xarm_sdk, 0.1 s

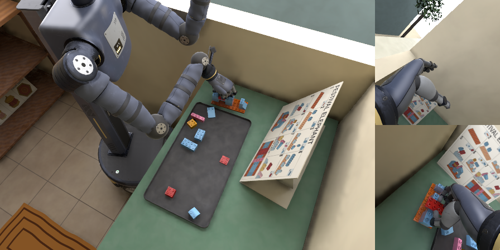R 528 19 842, 1 4 -100, 97 -25 0, 16, tips 17 25 107, 18 66 108, 6 45 62, -10 43 56, -22 42 51. L 600 9 1360, 30 -95 -1, -95 -30 5, 96, tips 15 12 123, 21 -106 124, 4 -106 125, -13 -107 122, -28 -104 102. Camera 520 -726 1785, -12 51 -85, 99 14 -5
right.set_servo_cartesian([527.9, 18.8, 842.4, -179.8, -2.3, 75.2])
right.set_gripper_position(142)
right.move_thumb(17.1, 24.5, 107.3)
right.move_index(17.6, 66.3, 108.1)
right.move_middle(6.4, 44.7, 62.4)
right.move_ring(-10.3, 42.6, 55.9)
right.move_little(-22.1, 41.5, 50.7)
left.set_servo_cartesian([600.3, 9.0, 1359.6, 101.0, -87.2, 6.4])
left.set_gripper_position(850)
left.move_thumb(15.1, 12.0, 123.1)
left.move_index(21.1, -105.7, 124.2)
left.move_middle(4.0, -106.2, 125.3)
left.move_ring(-12.6, -106.9, 121.6)
left.move_little(-28.2, -104.4, 102.2)

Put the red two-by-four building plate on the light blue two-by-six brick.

right.set_servo_cartesian([528.1, 18.9, 838.8, -179.1, -2.8, 75.2])
right.set_gripper_position(6)
right.move_thumb(16.6, 32.5, 103.3)
right.move_index(19.4, 55.2, 103.0)
right.move_middle(6.4, 44.8, 62.3)
right.move_ring(-10.5, 42.8, 55.8)
right.move_little(-21.7, 41.5, 50.6)
